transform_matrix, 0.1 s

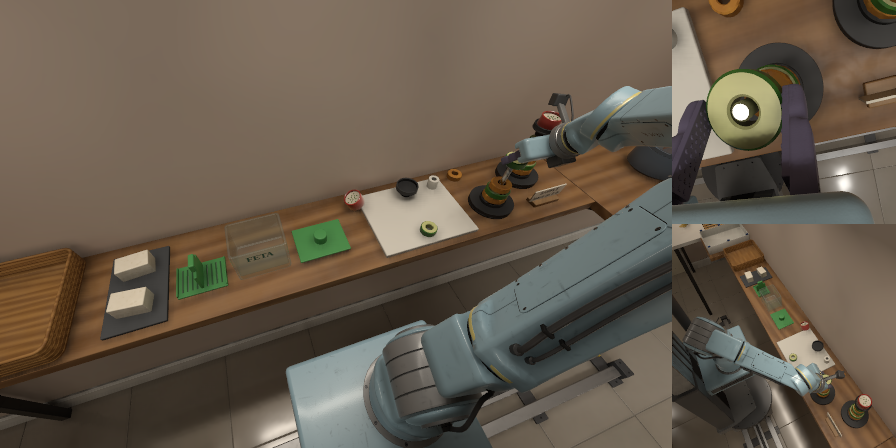R 382 -427 156, 58 -5 -82, -9 -100 0, 47. Base. Camera 12 160 573, 60 -20 -78, -32 -95 0
matrix: 0.813 -0.085 0.577 0.382 -0.067 -0.996 -0.053 -0.427 0.579 0.004 -0.815 0.156; gripper: 0.047
base: 0.000 0.000 0.000

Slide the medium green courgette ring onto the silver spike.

matrix: 0.812 -0.084 0.578 0.382 -0.065 -0.996 -0.054 -0.427 0.580 0.007 -0.814 0.123; gripper: 0.046
